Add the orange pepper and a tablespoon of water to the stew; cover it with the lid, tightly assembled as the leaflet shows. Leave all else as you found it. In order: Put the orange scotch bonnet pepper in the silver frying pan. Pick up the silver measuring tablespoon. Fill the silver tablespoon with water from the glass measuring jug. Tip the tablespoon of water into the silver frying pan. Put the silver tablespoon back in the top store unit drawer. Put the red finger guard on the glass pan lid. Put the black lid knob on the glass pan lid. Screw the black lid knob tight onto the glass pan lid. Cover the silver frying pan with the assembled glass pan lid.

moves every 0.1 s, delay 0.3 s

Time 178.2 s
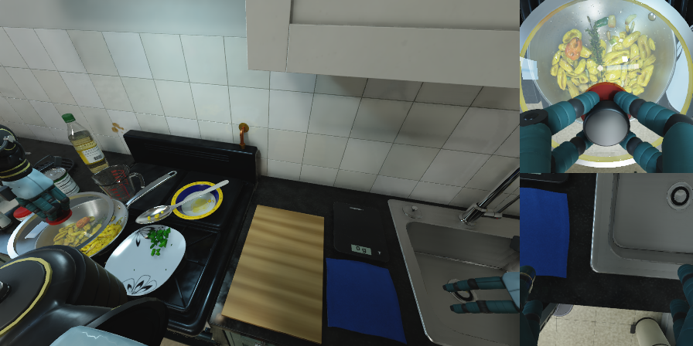C541 R618618287502598517599500489112t518429628i519571628m481571629r481429628e623574202 L361617339501600500597499474012t519514629i519486629m481486629r481514629e388558268 E533541

L501518504501500500500i502527484m502529483r502470481
L501513500i502528484m502529483r502470481
L501509498i502528484m502529483r502470481
L501505498i502528484m502529483r502470481
Li502528484m502529483r502470481
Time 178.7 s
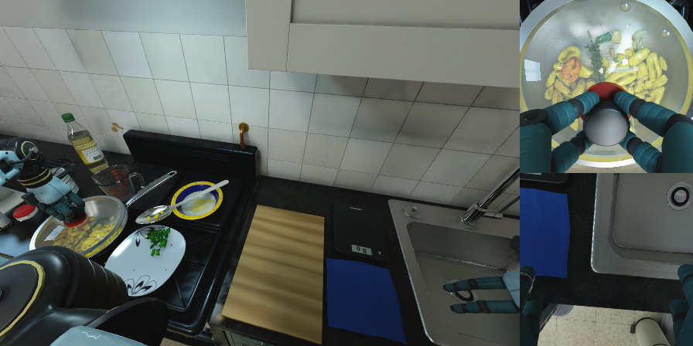C541 R618618287502598517599500489112t518429628i519571628m481571629r481429628e623574201 L361627344502600500597498474012t519514629i519486629m481486629r481514629e389561273 E533541

Li502528484m502529483r502470481
Li502528485m502529484r502470482
Li502528485m502529484r502470482
Li502528485m502529484r502470482
Li502528484m502529483r502470481
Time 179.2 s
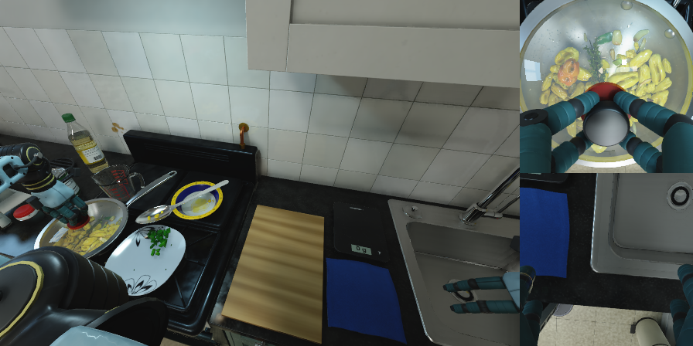C541 R618618287502598517599500489112t518429628i519571628m481571629r481429628e623574202 L361630344502600501597499474012t519514629i519486629m481486629r481514629e389561274 E533541

Li502528484m502529483r502470481
Li502528485m502528484r502470482
Li502528485m502528484r502470482
Li502528485m502528484r502470482
Lt499487494i502523488m502524487r502475486
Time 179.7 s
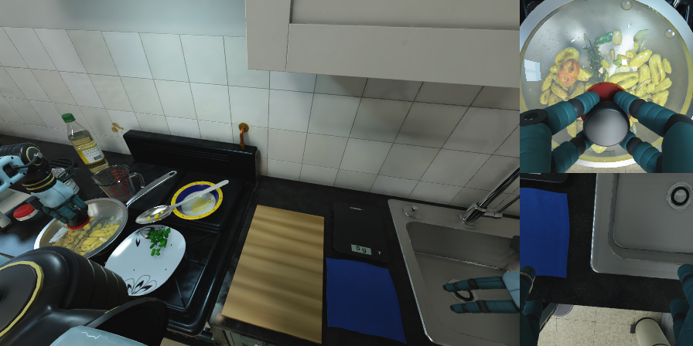C541 R618618287502598517599500489112t518429628i519571628m481571629r481429628e623574202 L361630344502600501597499474012t519514629i519486629m481486629r481514629e389561274 E533541

Lt500495498i501509496m501509496r501490496
Lt500501500i500499500m500499500r500501500
Lt500503500i500497500m500497500r500503500
Lt500504500i500496500m500496500r500504500
Lt500513501i500487501m500488501r500513501
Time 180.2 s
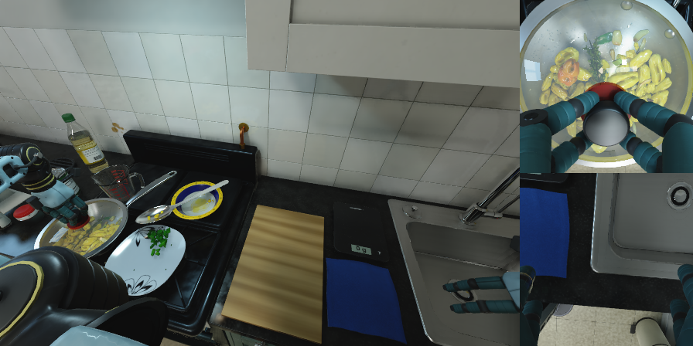C541 R618618287502598517599500489112t518429628i519571628m481571629r481429628e623574202 L361630344502600501597499474013t519515629i519486629m481485629r481515629e389561274 E533541

Lt499515501i500485501m500485501r500515501
Lt499511501m500489501
Lt500504501i500495501m500495501r500505501
hold
L500498499t500501500i500498500m500498500r500501500
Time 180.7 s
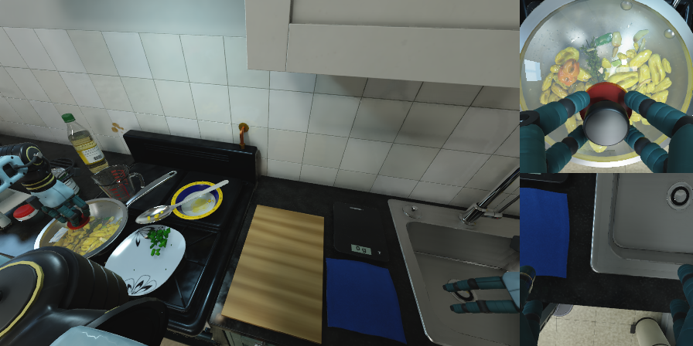C541 R618618287502598517599500489112t518429628i519571628m481571629r481429628e623574202 L361630344502600501597499474036t519527630i519475630m481475630r481526630e389561274 E533541

L500486498
L500472498t500505500i500495500m500495500r500504500
L501456498t500507500i500494500m500494500r500507500
L501449498r500506500e499492497
L501459498t500503500m500496500
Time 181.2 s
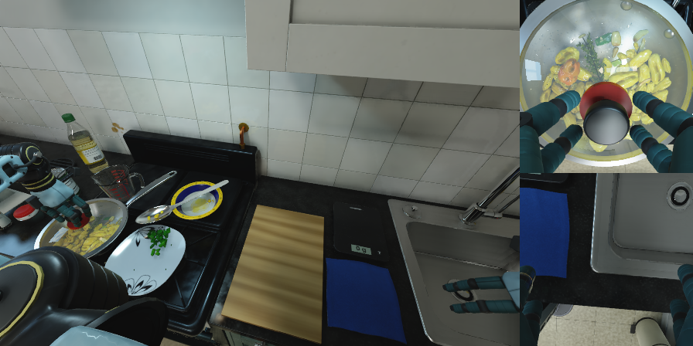C541 R618618287502598517599500489112t518429628i519571628m481571629r481429628e623574202 L361628344502600501597499474048t518532631i519468631m481468631r481532631e389560273 E533541

L500476499i500498500
hold
L500497499
hold
hold
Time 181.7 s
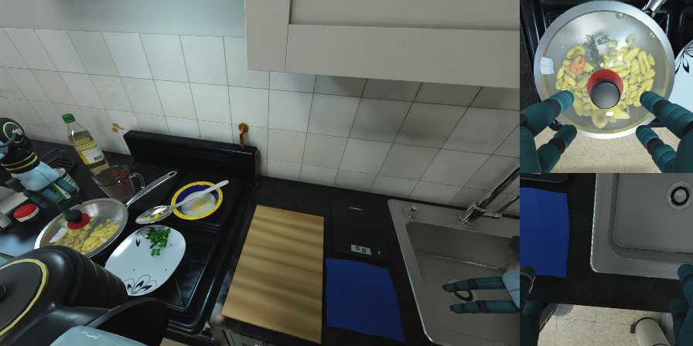C541 R618619287502598517599500489112t518429628i519571628m481571629r481429628e622574202 L361614344502600501597499474059t519538631i519463631m481463631r481538631e388559272 E533541

hold
hold
hold
hold
hold
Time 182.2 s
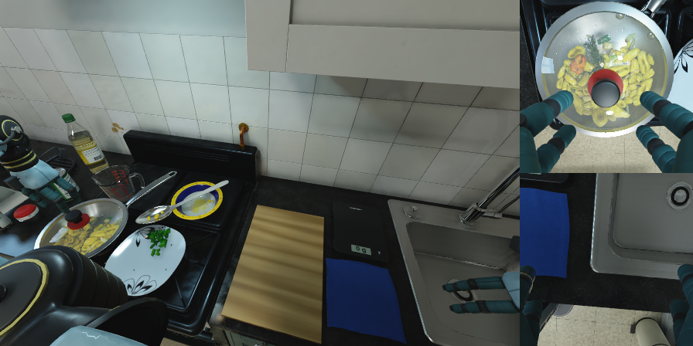C541 R618619287502598517599500489112t518429628i519571628m481571629r481429628e622574202 L361613344502600501597499474059t519538631i519462631m481462631r481538631e388558272 E533541

hold
hold
hold
hold
hold
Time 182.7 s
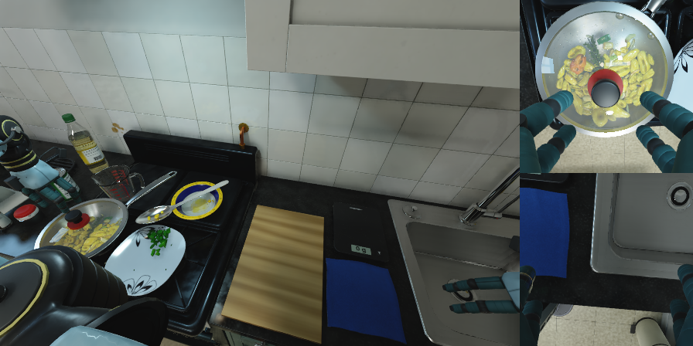C541 R618619287502598517599500489112t518429628i519571628m481571629r481429628e622574202 L361613344502600501597499474059t519538631i519462631m481462631r481538631e388558272 E533541

hold
L511496494500502500500t500501500i500499500m500499500r500501500
L524492489500504500500t500502500i500498500m500498500r500502500
L540487482500507500500
L551483477500509500500t500503500i500497500m500497500r500503500e497500469
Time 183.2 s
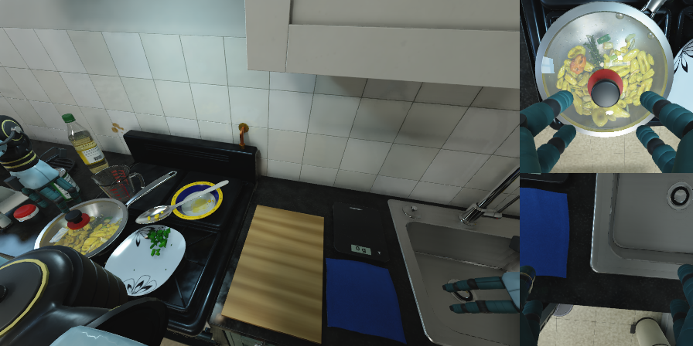C541 R618619287502598517599500489112t518429628i519571628m481571629r481429628e622574202 L361613344502600501597499474059t519538631i519462631m481462631r481538631e388558272 E533541

L558481473500510500500t500502500e498501469
L561481472499511500500t500502500i500497500m500497500r500503500e500504472
L562481472499511500500e500502476
L560481473499511500500t500502500i500498500m500498500r500502500e501502482
L553484476499510500500
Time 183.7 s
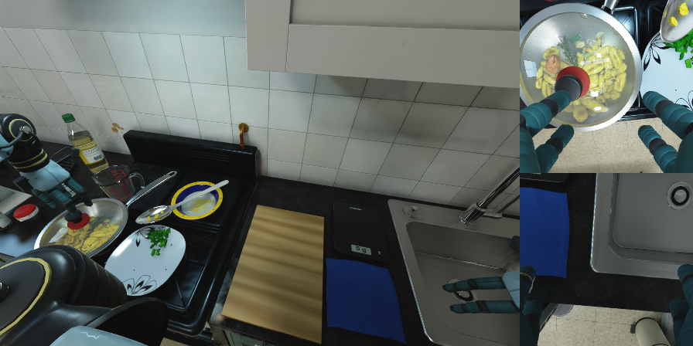C541 R618618287502598517599500489112t518429628i519571628m481571629r481429628e622574202 L376608338501600501594500465065t519541631i519460631m481460631r481540631e387558262 E533541

L543486480499508499500
L527492487
L513496492
hold
hold
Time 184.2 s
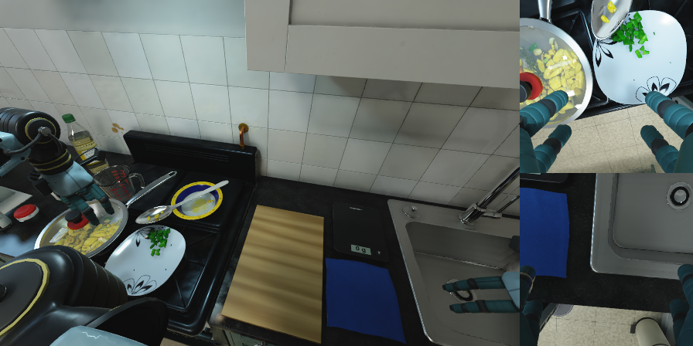C541 R618619287502598517599500489112t518429628i519571628m481571629r481429628e622574202 L401601329499600501587501451069t519543631i519458631m481457631r481542631e388559254 E533541

hold
hold
hold
hold
hold
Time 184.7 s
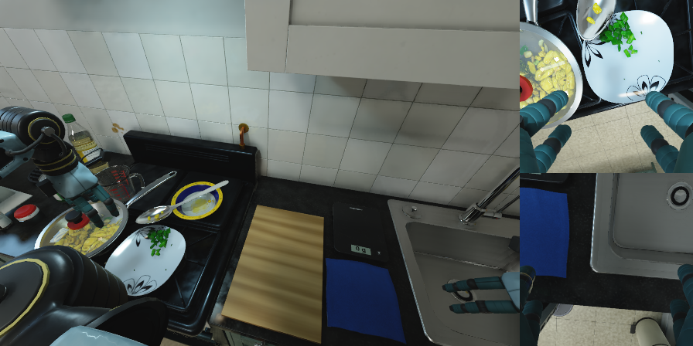C541 R618619287502598517599500489112t518429628i519571628m481571629r481429628e622574202 L403601328500600500587500451069t519543631i519458631m481457631r481542631e388559253 E533541

hold
hold
hold
hold
hold
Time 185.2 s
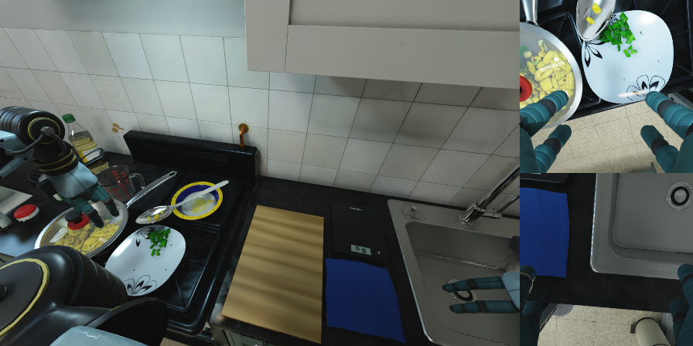C541 R618619287502598517599500489112t518429628i519571628m481571629r481429628e622574202 L403601328500600500587500451069t519543631i519458631m481457631r481542631e388559253 E533541

hold
hold
hold
hold
hold
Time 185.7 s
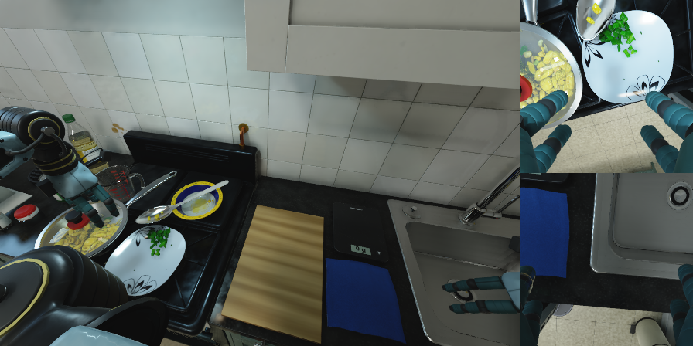C541 R618619287502598517599500489112t518429628i519571628m481571629r481429628e622574202 L403601328500600500587500451069t519543631i519458631m481457631r481542631e388559253 E533541

hold
hold
hold
hold
hold
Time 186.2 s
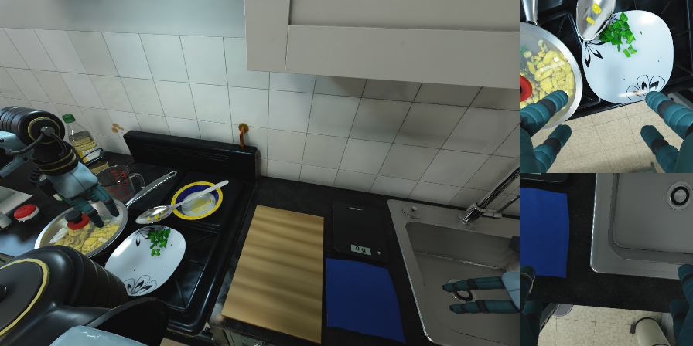C541 R618619287502598517599500489112t518429628i519571628m481571629r481429628e622574202 L403601328500600500587500451069t519543631i519458631m481457631r481542631e388559253 E533541

done
